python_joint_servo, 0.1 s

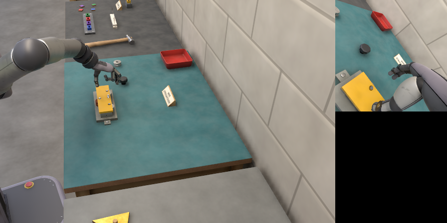R joints 147 46 36 128 74 55 -92, 468 -137 87, 2 0 -100, 99 -14 2, 64, tips 13 1 104, 20 77 105, 5 77 105, -9 34 55. Torso joints 692. Base. Camera 137 -1276 830, 37 70 -60, 89 -46 1
arm.servo_j([2.573, 0.804, 0.621, 2.238, 1.288, 0.966, -1.603])
arm.gripper.move(0.064)
arm.move_thumb(0.013, 0.001, 0.104)
arm.move_index(0.020, 0.077, 0.105)
arm.move_middle(0.005, 0.077, 0.105)
arm.move_ring(-0.009, 0.034, 0.055)
torso.move(0.692)
base.move(0.000, 0.000, 0.000)

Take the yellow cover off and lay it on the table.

arm.servo_j([2.628, 0.889, 0.560, 2.345, 1.228, 1.057, -1.509])
arm.move_middle(0.006, 0.077, 0.105)
